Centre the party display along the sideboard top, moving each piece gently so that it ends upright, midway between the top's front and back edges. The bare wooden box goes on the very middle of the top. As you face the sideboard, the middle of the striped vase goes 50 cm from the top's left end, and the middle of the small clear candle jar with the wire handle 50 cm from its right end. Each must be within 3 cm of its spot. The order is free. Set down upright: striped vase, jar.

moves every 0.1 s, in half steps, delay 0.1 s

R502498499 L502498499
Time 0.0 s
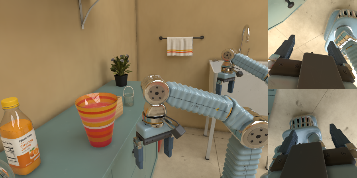C519 R631599504500600500589500546094e680581456 L513600365500600500589500546094e585575371

R502492499 L502492499
R502482499e500484500 L502482499e500484500
R502466499e502466499 L502466499e500468500
R500452497e500456500 L502452499e500456500
R502442499e492456499 L502442499e494456500
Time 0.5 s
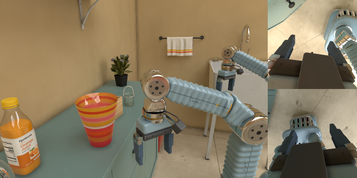C519 R631595504500600500589500546094e679578456 L513595365500600500589500546094e585572371

R500442500e490454498 L502444499e494456500
R502450499e497454500 L500450497e499454498
R502454499e500456500 L502454499e500456500
R503454500e501456502 L502454499e500456500
R502452499e500456500 L502452499e500456500
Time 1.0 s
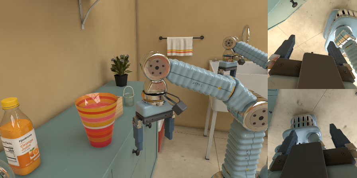C519 R631582504500600500589500546094e678567456 L513582365500600500589500546094e584561370

R502452499e501456502 L502452499e500454500
R500452497e501456502 L502454499e500454500
R502460499e508456503 L502460499e504454502
R502474499e510464499 L502474499e507464502
L502488499
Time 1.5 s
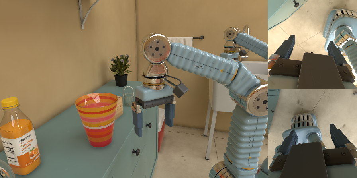C519 R631571504500600500589500546094e679555456 L513572365500600500589500546094e584549371

hold
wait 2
R502496499
hold
L496498501500498503500
L482500510499494511500e503500495
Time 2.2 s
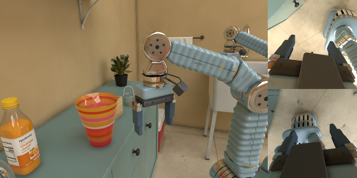C519 R631571504500600500589500546094e680553456 L513571365500600500589500546094e585547371

L461500522500486521500e507500489
L442496539502480533500e508502482
L426490561506474544500e512502477
L418478583516470555500e515504471
L421464604529472559500e517504467
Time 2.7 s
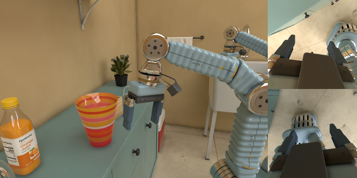C519 R631571504500600500589500546094e680553456 L501571373479598499580518558094e586547368

L435450618541476557500e514506467
L454440621546482550500e511506467
L474436614548486543500e510506468
L490442596543492532500e506506474
L499456567532498522500e506504482
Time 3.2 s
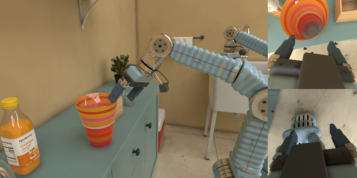C519 R631571504500600500589500546094e680553456 L486560401437576518554526580094e589548360

L501474536518500511500e504502489
Le503500495
hold
hold
hold
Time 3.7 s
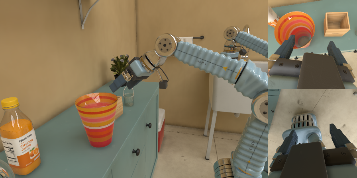C519 R631571504500600500589500546094e680553456 L486554410430566527551519584094e590549357

hold
L502494496
hold
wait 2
L485512505501500502460
L469528513501500502460
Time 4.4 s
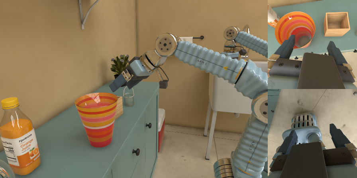C519 R631571504500600500589500546094e680553456 L486554410430566527551519584094e590549357

L453542519502500499460
L450546522
L449548520
L452546520501502502500
L462536517
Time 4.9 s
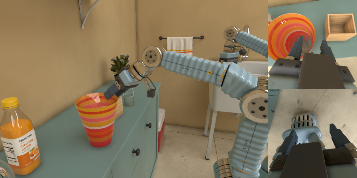C519 R631571504500600500589500546094e680553456 L475565415430566528551519584052e582548360

L472524511
L485512505
hold
hold
L502496499500500500460
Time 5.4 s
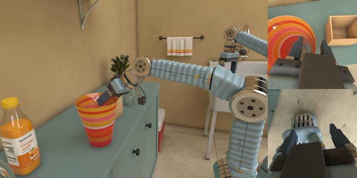C519 R631571504500600500589500546094e680553456 L468571418430565529552518584052e577548361

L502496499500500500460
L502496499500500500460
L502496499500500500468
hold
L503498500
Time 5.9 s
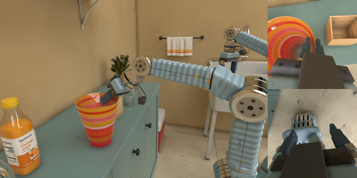C519 R631571504500600500589500546094e680553456 L468570417430566529552519583015e577548361

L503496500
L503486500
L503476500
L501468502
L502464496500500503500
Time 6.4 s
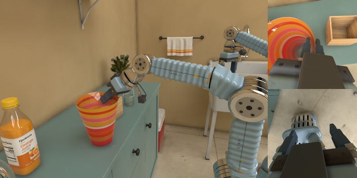C519 R631571504500600500589500546094e680553456 L468569418431566529552518584015e576548361

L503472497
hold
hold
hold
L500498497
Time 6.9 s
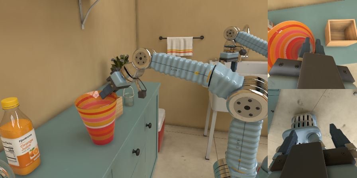C519 R631571504500600500589500546094e680553456 L468564418430565529552519584017e576548361

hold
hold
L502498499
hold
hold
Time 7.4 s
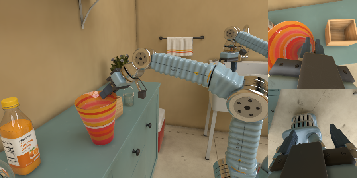C519 R631571504500600500589500546094e680553456 L468565418430565529552519584011e576548361

L502492499501500502540
L503492500500500503540
L507504505498500501540
L508524512497500500528
L509528513
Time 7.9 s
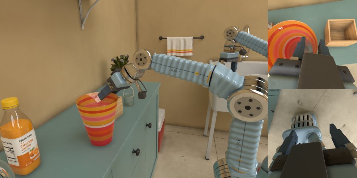C519 R631571504500600500589500546094e680553456 L469566418430565529552518584046e576548361

L508524512
L507512505
hold
L502498499
L502498499500500500460
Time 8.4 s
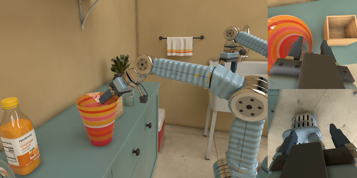C519 R631571504500600500589500546094e680553456 L470570420430565528552519584052e577548362

L502498499500500500460
L502496499500500500460
L502496499500500500470
hold
hold
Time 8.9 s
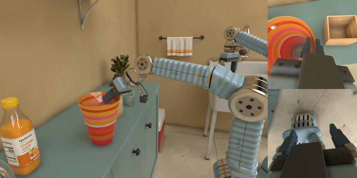C519 R631571504500600500589500546094e680553456 L470570420430566528552520583015e577548362

L501498502
L501488502
L501478502
L501468502
L502464499
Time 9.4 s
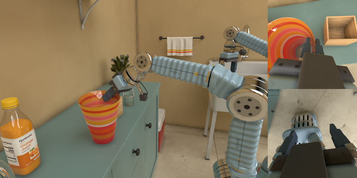C519 R631571505500600500589500546094e680553456 L470568421431566528552518584013e576548362

L503472497
L503484497
hold
hold
L503492497497500503500
hold
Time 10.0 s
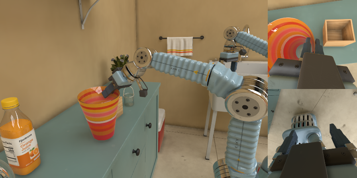C519 R631571504500600500589500546094e680553456 L470565421430566529552518584013e575548362

L503494497
L489496496
L466494495496500501500
L440494491493502501500
L418494491493502501500
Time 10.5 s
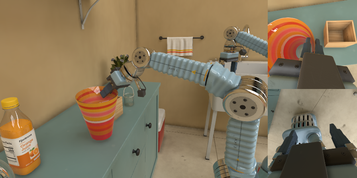C519 R631571504500600500589500546094e680553456 L467565420430566528552519583013e572548363

L406496488494504502500
L403496488494504502500
L414500489494502502500
L433512492494500502500
L458520494
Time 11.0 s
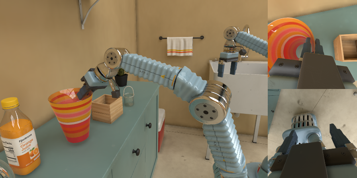C519 R631571504500600500589500546094e680553456 L444565418432568527554523581013e551553368

L482522494497500503500
L497514497
hold
hold
hold
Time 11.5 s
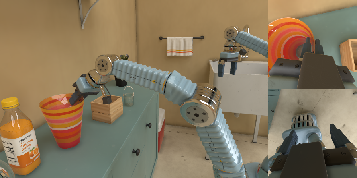C519 R631571504500600500589500546094e680553456 L437570417431567526554525580013e547555369

L503494497498500501500
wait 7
L504494499498500501527
L503496500500500500500
hold
L502498499
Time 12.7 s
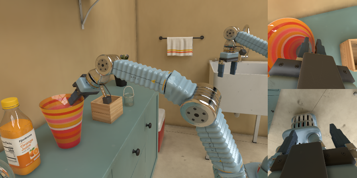C519 R631571504500600500589500546094e680553456 L438570417431568525554525580029e547555369

hold
L513488494
L528474489
L545456482
L557442478502500499503
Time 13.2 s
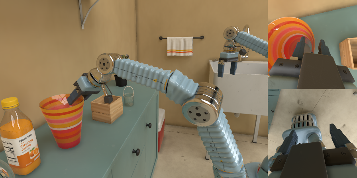C519 R631571504500600500589500546094e680553456 L440568416431568525554525580040e549554369

L564434477
L568434478
L566460507503498497500
L562492545507496496500
L552524576510492494500
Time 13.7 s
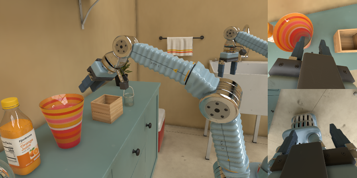C519 R631571504500600500589500546094e680553456 L455555413431568526554523581043e560550366

L548534588510492494500
L547540592511492491500
L546540594511492491500
L545542596512492492500
L546540594512492492500
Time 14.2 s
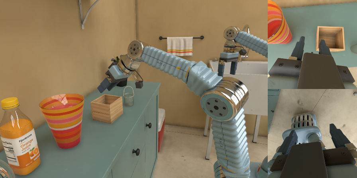C519 R631571504500600500589500546094e680553456 L467564435434570527549513586043e561550367

L544540589512492492500
L542538586512492492500
L534530571510494494500
L527522556507494496500
L519512534
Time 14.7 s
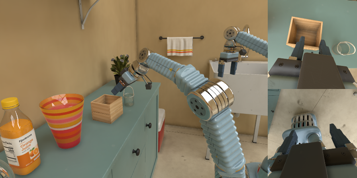C519 R631571504500600500589500546094e680553456 L477574457436571529543502590043e553552372

L510504515502500499500
L503498500502500499500
hold
hold
L488510505
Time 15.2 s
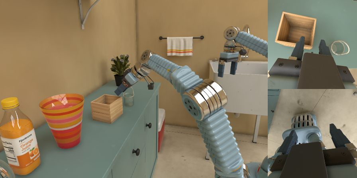C519 R631571504500600500589500546094e680553456 L479576462436571530541499591043e550553374

L475526511
L463540518
L460542521
L457544521
L460540518
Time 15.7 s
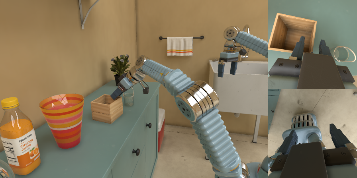C519 R631571504500600500589500546094e680553456 L473584465436571530541499591043e545555377

L469532513e466520513
L481520511498502501500
L490508503
hold
L502496499
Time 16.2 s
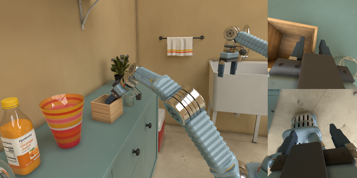C519 R631571504500600500589500546094e680553456 L465592469436571529542500591043e538559380

L502496499501500502460
L502496499500500500460
L502496499500500500464
hold
hold
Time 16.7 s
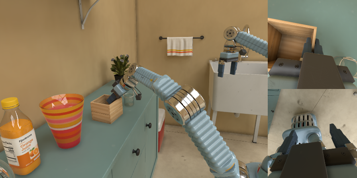C519 R631571504500600500589500546094e680553456 L465591469436571530542500591010e538559380

hold
L502496499
L502486499
L502474499
L503466497
L503466497
L502476499
